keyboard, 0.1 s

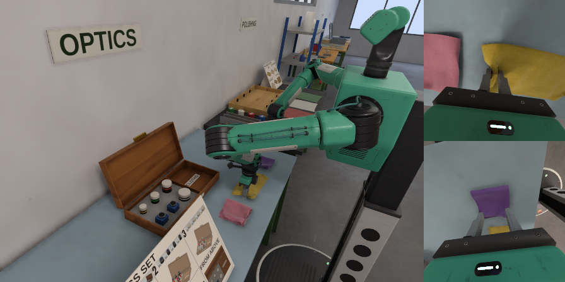R 370 712 1284, -4 100 -6, 89 1 -46, 50. L 215 816 972, 1 100 1, 46 -1 89, 16. Base. Camera 829, 3 48 88, 100 -6 0

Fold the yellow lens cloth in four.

L> w2 x6
